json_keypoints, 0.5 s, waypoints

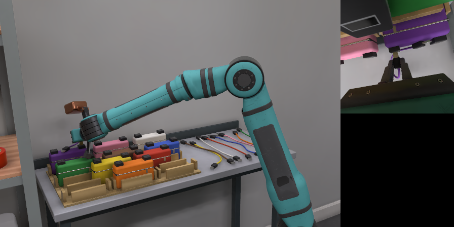R 851 332 137, 85 -29 -44, 32 95 0, 19. Base. Camera -441 1145 645, 67 -69 -27, -72 -69 -3
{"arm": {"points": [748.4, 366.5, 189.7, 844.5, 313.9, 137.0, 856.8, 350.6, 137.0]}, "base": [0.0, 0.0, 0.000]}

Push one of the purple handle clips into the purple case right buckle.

{"arm": {"points": [748.4, 366.5, 183.6, 847.4, 322.7, 131.0, 853.9, 341.9, 131.0]}, "base": [-0.1, -0.1, 0.000]}
